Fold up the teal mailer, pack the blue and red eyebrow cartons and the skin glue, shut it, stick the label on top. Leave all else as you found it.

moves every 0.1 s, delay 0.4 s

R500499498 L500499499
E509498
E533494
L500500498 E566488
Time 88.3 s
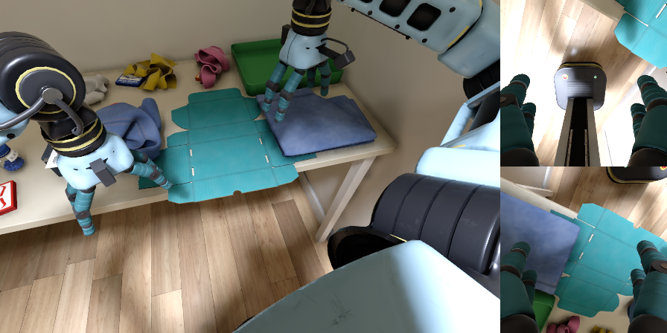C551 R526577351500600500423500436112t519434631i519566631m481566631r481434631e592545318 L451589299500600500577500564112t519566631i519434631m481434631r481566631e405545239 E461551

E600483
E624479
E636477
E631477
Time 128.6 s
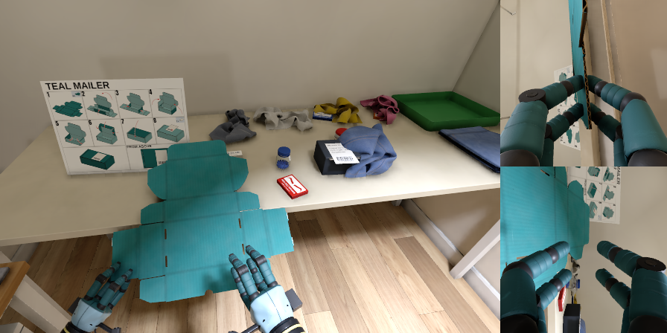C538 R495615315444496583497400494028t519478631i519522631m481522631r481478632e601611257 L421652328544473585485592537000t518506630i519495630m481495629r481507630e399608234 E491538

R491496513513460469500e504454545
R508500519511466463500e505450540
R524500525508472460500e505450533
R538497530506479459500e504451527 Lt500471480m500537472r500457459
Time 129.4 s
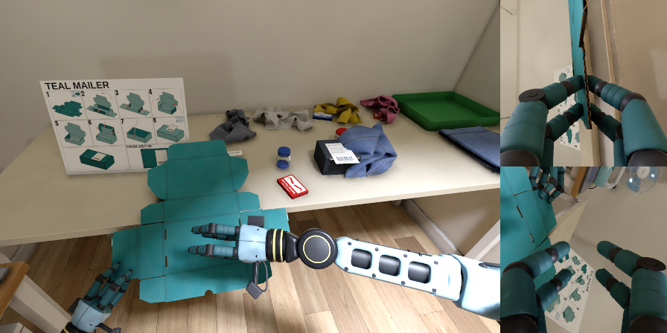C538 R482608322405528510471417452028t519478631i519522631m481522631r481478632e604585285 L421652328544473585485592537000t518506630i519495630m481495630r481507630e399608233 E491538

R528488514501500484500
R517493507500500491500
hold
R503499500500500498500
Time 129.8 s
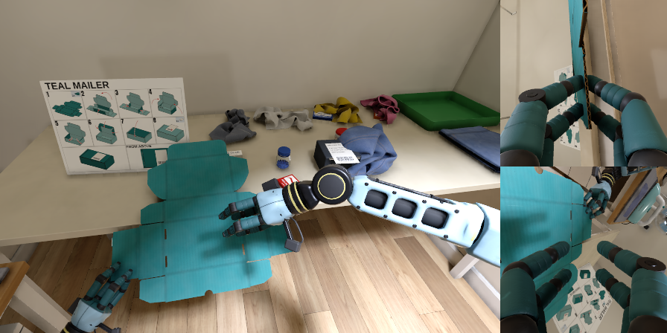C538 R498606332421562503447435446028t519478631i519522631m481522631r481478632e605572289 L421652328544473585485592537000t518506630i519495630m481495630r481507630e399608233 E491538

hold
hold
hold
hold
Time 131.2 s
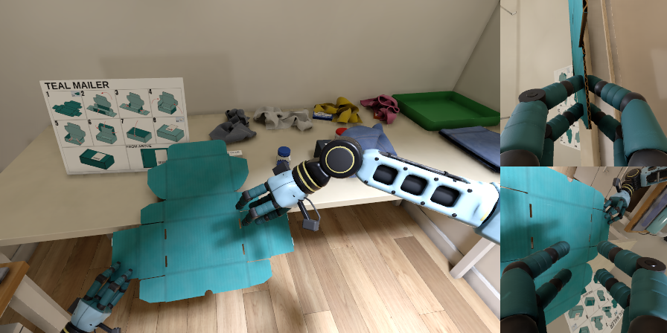C538 R503604335429570503440442445028t519478631i519522631m481522631r481478632e605570289 L421652328544473585485592537000t518506630i519495630m481495630r481507630e399607233 E491538

L499499495 B505497502
R500499499 L498500494500501500500 B505496502
L499499494 B505496502
L499499493 B506495502
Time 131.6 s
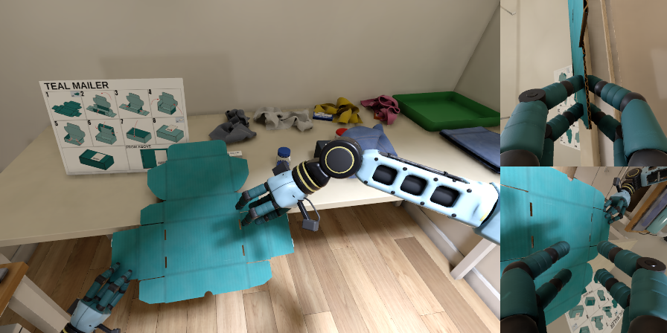C538 R503604335429570503440442445028t519478631i519522631m481522631r481478632e605570289 L421652327544473585485592537000t518506630i519495630m481495630r481507630e398607232 E491538

L499499492 B507495503
L498499491499501500500 B508494503
L497500491 B509494503
L497500490500501500500 B509494503
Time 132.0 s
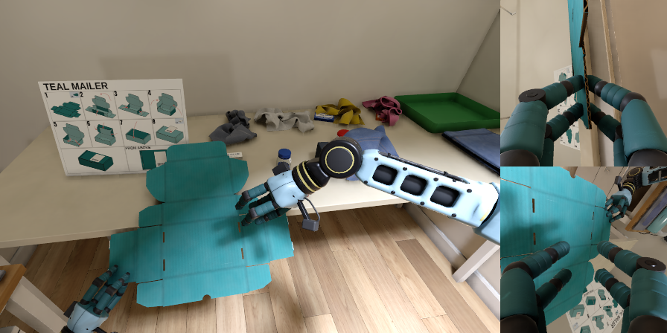C538 R503604335429570503440442445028t519478631i519522631m481522631r481478632e605570290 L420652325545473585486592537000t518506630i519495630m481495630r481507630e397607231 E491538

L498500490 B509493504
L497499489500501500500 B510492504
L497499488i500540462m500537472r500458458 B511492504
L497499488500501500500 B511492504
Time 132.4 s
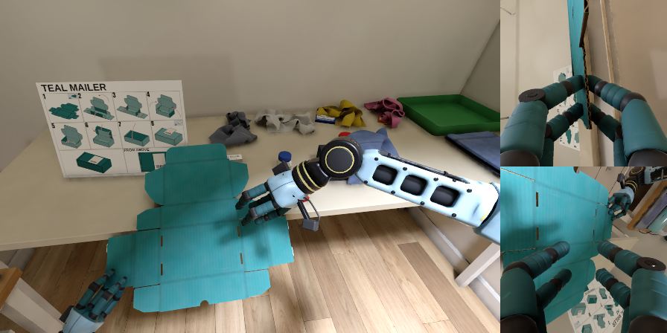C538 R503604335429570503440442445028t519478631i519522631m481522631r481478632e605570289 L419652322546473585486592537000t518506630i519495630m481495630r481507630e396606229 E491538

L497500487500501500500 B512492505
L496499486 B512492505
L496500486500501500500e495495497 B512491505
L496500486500501500500 B513490505
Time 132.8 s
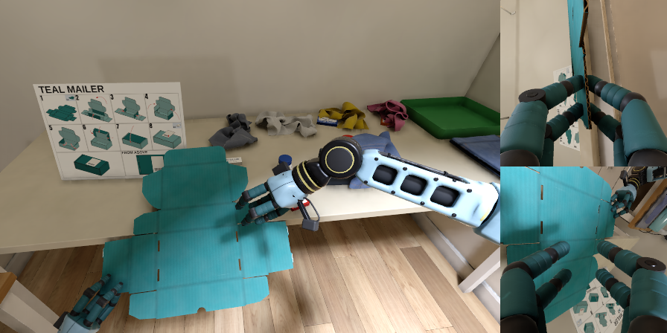C538 R503604335429570503440442445028t519478631i519522631m481522631r481478632e605570289 L418652319547473584487592537000t518506630i519495630m481495630r481507630e395605227 E491538

L496499485500502500500 B514490505
L495499486 B514491505
L495500485 B513490505
L495500485500501500500 B514490505
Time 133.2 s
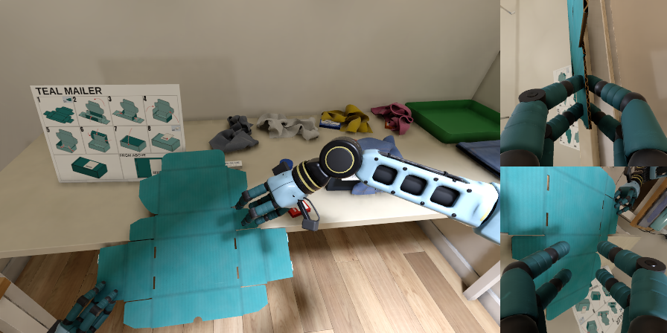C538 R503604335429570503440442445028t519478631i519522631m481522631r481478632e605570290 L417652314548473583487592537000t518506630i519495630m481495630r481507630e393603226 E491538

L496499484 B514490506
L496499485500502500500 B514490506
L495500485 B514489506
L494499484 B515489505
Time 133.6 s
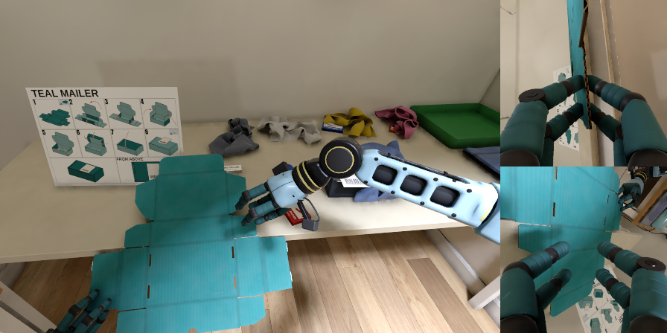C538 R503604335429570503440442445028t519478631i519522631m481522631r481478632e605570290 L415652309549473583488592537000t518506630i519495630m481495630r481507630e392602224 E491538

L495499484500501500500 B515490505
L495500484500501500500 B514490505
L494500485500502500500 B514490506
L494499484 B514490506
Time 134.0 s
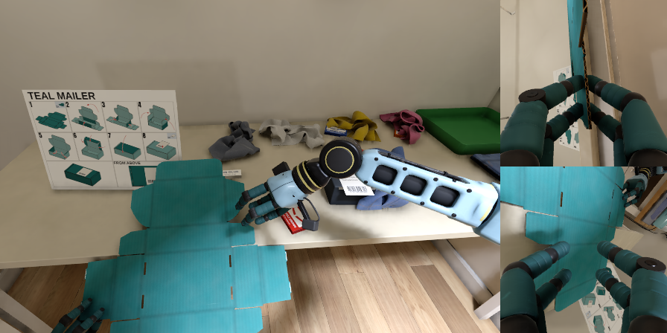C538 R503604335429570503440442445028t519478631i519522631m481522631r481478632e605570290 L414652304551473582488592537000t518506630i519495630m481495630r481507630e390600222 E491538

L495499485 B514490506
L495500485500501500500 B514490505
L495500485 B514490505
L495500486500502500500 B513490505
